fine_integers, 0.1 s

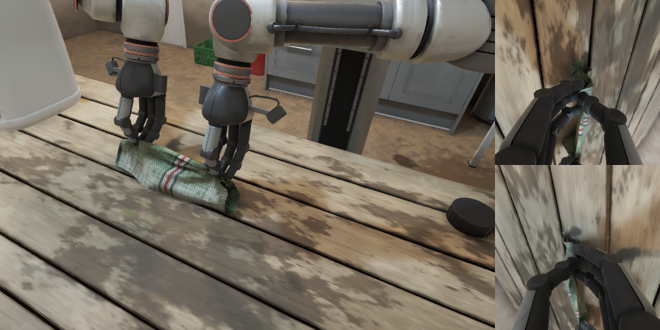R 605 -277 62, 30 -2 -95, -95 4 -30, 0, tips 0 -10 145, 23 1 146, 0 7 147, -23 -1 146. L 612 -85 63, 30 -1 -96, 95 -4 30, 0, tips 0 9 146, 23 0 145, 0 -8 148, -23 3 145. Base. Camera 965 147 402, -70 -35 -62, -46 89 2
60473,-27698,6218,-20153,21122,-3260,0,0,-988,14508,2303,140,14551,0,745,14718,-2303,-69,14553,61152,-8517,6315,20968,20165,3050,0,0,887,14577,2303,21,14503,0,-831,14780,-2303,258,14523,0,0,0

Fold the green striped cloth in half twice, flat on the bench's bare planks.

58509,-27606,4565,-19390,20316,-4632,0,0,-213,14188,2303,117,14543,0,99,14482,-2303,-198,14489,59292,-8402,4665,20146,19212,4336,0,0,2,14204,2303,-35,14496,0,-108,14520,-2303,323,14491,-4,23,0
